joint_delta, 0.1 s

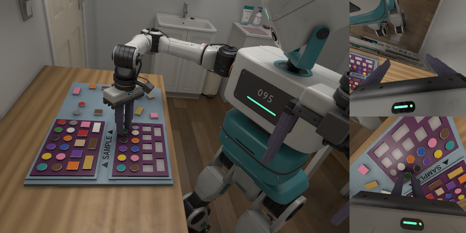R joints 86 60 -78 111 -89 98 -57, 425 -284 43, 0 0 -100, 95 30 0, 25. L joints 146 51 -105 112 133 -103 62, 320 220 264, 0 0 -100, 0 100 0, 128. Torso joints 303. Base. Camera 690 287 562, -53 -62 -58, -82 55 15

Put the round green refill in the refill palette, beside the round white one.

R493501497502494493500492 B500500500
